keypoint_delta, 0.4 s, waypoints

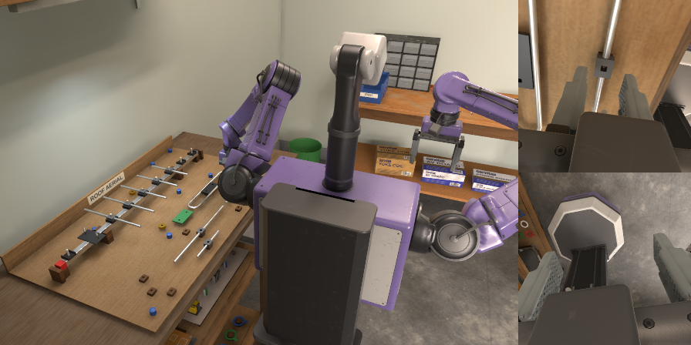R 474 559 970, 0 100 0, 92 0 -40, 94. L -94 786 1230, 0 100 0, 92 0 -40, 34. Base. Camera 859, 0 52 85, 100 1 0

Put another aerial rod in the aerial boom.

R500500500 L499533500500500500500500501 B500500500
